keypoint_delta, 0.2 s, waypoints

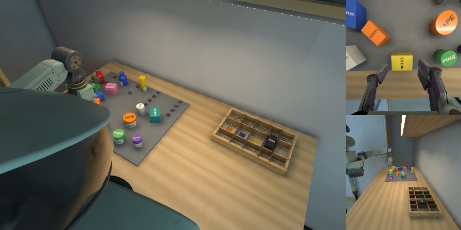R -327 582 570, 0 100 0, 83 -1 -56, 72. Base. Camera 677, 0 71 70, 100 0 0

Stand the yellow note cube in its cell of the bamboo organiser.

R499504501499499500499500500 B500500500
